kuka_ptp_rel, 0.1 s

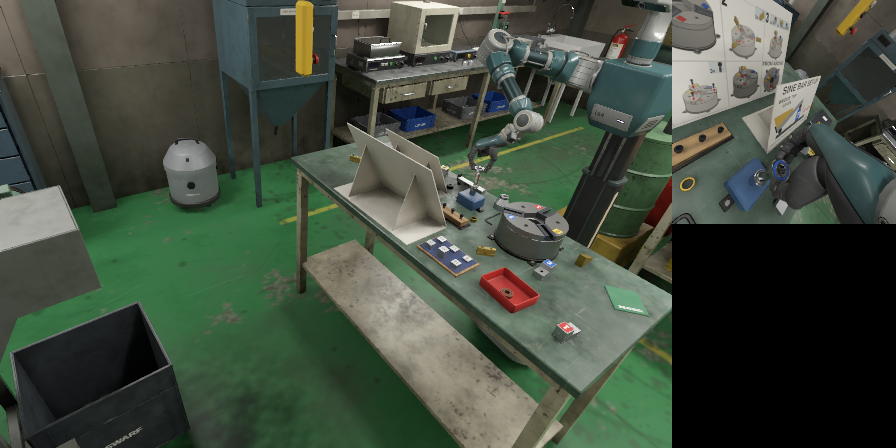R joints 105 33 -127 118 -112 90 -30, 470 -158 981, -1 0 -100, 45 -89 0, 27, tips 15 25 124, 24 66 126, 7 67 125, -10 43 56, -22 42 51. Torso joints 782. Base. Camera 1586 724 1618, -42 -70 -58, -88 47 6

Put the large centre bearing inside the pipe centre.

PTP_REL {A1 -0.25, A2 0.05, A3 -0.17, A4 -0.08, A5 -0.32, A6 -0.16, A7 0.08}
GRIP(12.4)
